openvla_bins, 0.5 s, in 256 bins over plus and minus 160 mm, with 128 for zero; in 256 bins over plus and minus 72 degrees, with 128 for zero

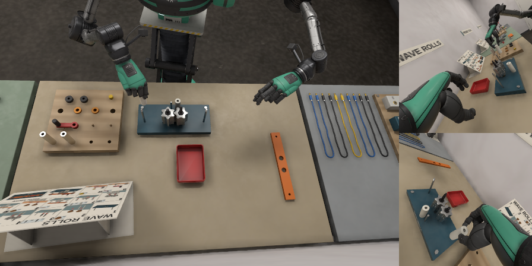R -211 -144 850, -5 46 89, 58 74 -35, 8, tips 15 30 124, 16 63 126, 7 45 63, -10 42 56, -22 42 51. L 232 -123 854, -50 58 65, 69 -20 70, 53, tips 15 -13 124, 24 -81 126, 7 -80 126, -10 -40 66, -22 -39 60. Base. Camera 924, 9 -40 -91

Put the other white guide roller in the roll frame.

197 115 152 128 129 132 0 128 128 128 128 128 128 128 128 128 128 128 128 128 128 128 128 128 128 128 128 128 141 128 128 128 128 128 128 128 128 128 128 128 128 128 128 128 128 128 128
